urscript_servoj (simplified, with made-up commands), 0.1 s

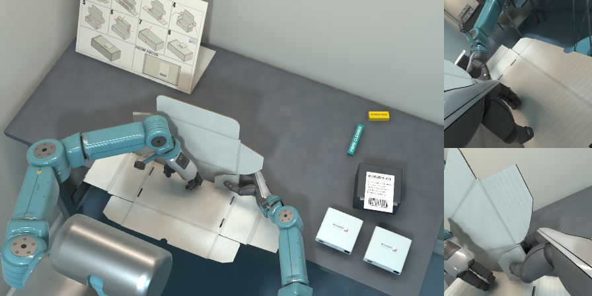R joints 59 17 -56 59 119 -36 4, 611 36 848, -27 92 -27, 96 26 -7, 10, tips 16 40 122, 21 66 125, 4 64 124. L joints 82 36 -77 84 85 -71 -41, 555 167 827, 4 28 -96, -12 96 27, 50, tips 15 -15 124, 21 -79 125, 4 -80 125. Torso joints 231. Base. Camera -143 -414 2454, 45 28 -85, 51 -86 -1
right: servoj([1.0376, 0.2882, -0.9745, 1.0253, 2.0811, -0.6306, 0.0759])
right: rq_move(228)
right: set_thumb([0.016, 0.040, 0.122])
right: set_index([0.021, 0.066, 0.125])
right: set_middle([0.004, 0.064, 0.124])
left: servoj([1.4355, 0.6296, -1.3421, 1.4581, 1.4908, -1.2394, -0.7084])
left: rq_move(122)
left: set_thumb([0.015, -0.015, 0.124])
left: set_index([0.021, -0.079, 0.125])
left: set_middle([0.004, -0.080, 0.125])
set_torso([0.231])
set_base([0.000, 0.000, 0.0000])

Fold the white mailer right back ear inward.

right: servoj([1.0330, 0.2949, -0.9711, 1.0314, 2.0829, -0.6381, 0.0735])
right: rq_move(205)
right: set_thumb([0.016, 0.030, 0.123])
right: set_index([0.021, 0.069, 0.125])
right: set_middle([0.004, 0.069, 0.124])
left: servoj([1.4240, 0.6183, -1.3679, 1.4441, 1.4546, -1.2333, -0.6983])
left: rq_move(98)
left: set_index([0.020, -0.097, 0.124])
set_torso([0.230])
set_base([0.000, 0.000, 0.0001])
